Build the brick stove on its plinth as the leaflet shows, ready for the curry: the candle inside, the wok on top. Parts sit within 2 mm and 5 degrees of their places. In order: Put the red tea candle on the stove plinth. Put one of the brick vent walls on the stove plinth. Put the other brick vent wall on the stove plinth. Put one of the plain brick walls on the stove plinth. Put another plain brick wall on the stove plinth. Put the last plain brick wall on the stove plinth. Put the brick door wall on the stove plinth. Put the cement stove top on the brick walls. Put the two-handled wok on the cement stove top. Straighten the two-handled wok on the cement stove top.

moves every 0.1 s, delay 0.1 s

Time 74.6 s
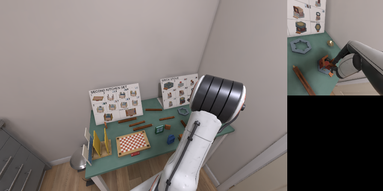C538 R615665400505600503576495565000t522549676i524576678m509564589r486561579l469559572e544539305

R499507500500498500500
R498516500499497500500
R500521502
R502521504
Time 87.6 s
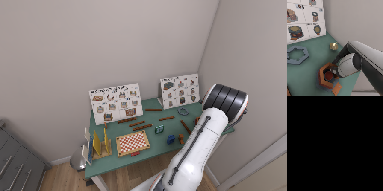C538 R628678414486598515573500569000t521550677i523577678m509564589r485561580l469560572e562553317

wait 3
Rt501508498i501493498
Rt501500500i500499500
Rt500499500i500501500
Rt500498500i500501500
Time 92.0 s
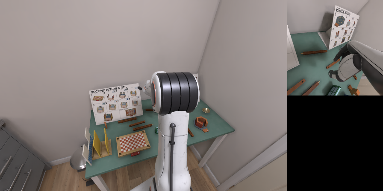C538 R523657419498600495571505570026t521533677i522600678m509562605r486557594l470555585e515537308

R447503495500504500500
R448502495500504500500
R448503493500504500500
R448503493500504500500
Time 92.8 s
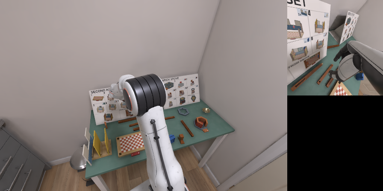C538 R474660413501600497581501559026t521533677i522600678m509562605r486557594l470555585e497544314

R449505489501503501500
R449505489501504501500
R450505489500504501500
R450506488500504501500
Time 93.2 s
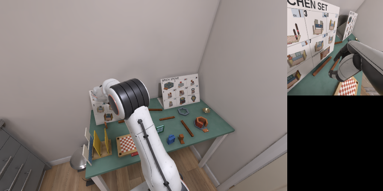C538 R454662409501600499584500554026t521533677i522600678m509562605r486557594l470555585e485550317

R451507488500503501500
R452509488500503501500
R454512488501504501500
R457515488501504502500
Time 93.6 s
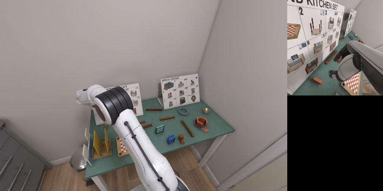C538 R430666403501600500588499548026t521533677i522600678m509562605r486557594l470555585e472560318

R468517491500502502500
R486516496499501501500
R498512500
hold
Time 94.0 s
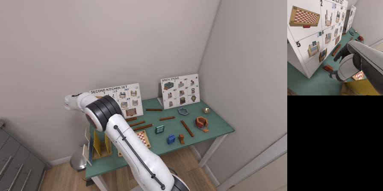C538 R421673400501600500589499545026t521533677i522600678m509562605r486557594l470555585e466568320

hold
hold
hold
hold
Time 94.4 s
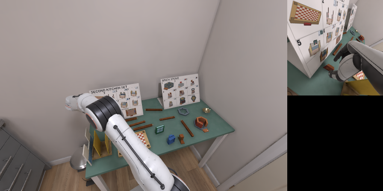C538 R421673401500600500589500546026t521533677i522600678m509562605r486557594l470555585e466567320

hold
R503499500
hold
hold
hold
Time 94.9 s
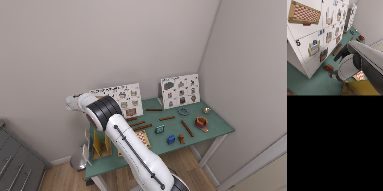C538 R421673401500600500589500545026t521533677i522600678m509562605r486557594l470555585e466567320

R501507499
R500515499500501500500
R500515499
R501510500
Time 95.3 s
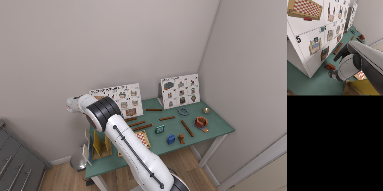C538 R421678400500600500589500545026t521533677i522600678m509562605r486557594l470555585e465570321

R502506500
R502505499
hold
hold
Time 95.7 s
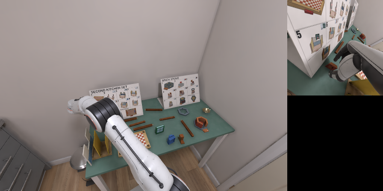C538 R421681400500600500589500545026t521533677i522600678m509562605r486557594l470555585e465571321

R501499500
hold
Rt500505500i499498500
Rt500507500i499496500
Rt500507500
Rt500506500i500495500
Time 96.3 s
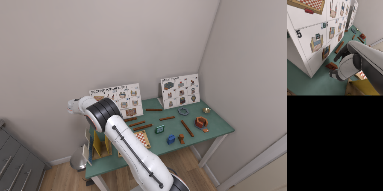C538 R421681401500600500589500545020t521538677i521597678m509562605r486557594l470555585e465571322

Rt500505500i500495500
Rt500505500i500495500
Rt500505500i500495500
Rt500505500i500495500
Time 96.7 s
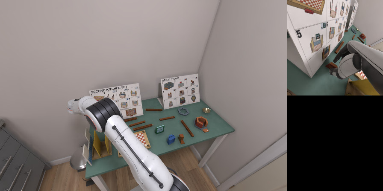C538 R421681401500600500589500545011t521545677i521592678m509562605r486557594l470555585e465571321

Rt500505500i501495500
Rt500505500i501494500
Rt500505500i501495500
Rt500505500i500495500
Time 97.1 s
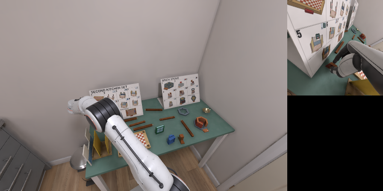C538 R421681401500600500589500545001t522551677i523585678m509562605r486557594l470555585e465571321

Rt500505500i500495500
Rt500503499i500497499
Rt500508497i501492497m500500498r500500497l500500498
Rt501513495i502487495m500499495r500500496l501500496
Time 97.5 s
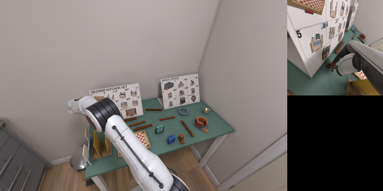C538 R421681401500600500589500545000t521553677i522583679m509562605r486557594l470555585e465571321

Rt501515494i502486495r500500496
Rt502515495i503486495m500500495r500500496l501501496
Rm500500495r500500496l501501496
Ri502486495r500501496
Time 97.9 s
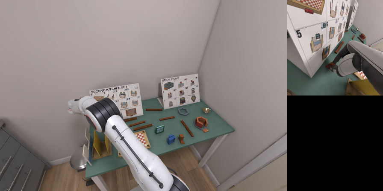C538 R421681401500600500589500545000t521555676i523582678m509562598r486557588l470556579e465571321

Rm500500496r500501496l500501497
R501497500m500500496r500501496l500501497
R501491499
R502482500500499500500m500500496r499501496l500501497
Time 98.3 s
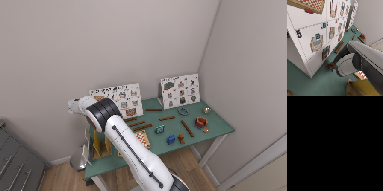C538 R421680401500600500589500545000t521554676i523582678m509562594r486558584l470557575e465570321

R511471502500497500500
R522463506500494501500m500501497r499502498l500501498
R533464509499491501500
R541469511499489500500m500502498r500502499l500501499
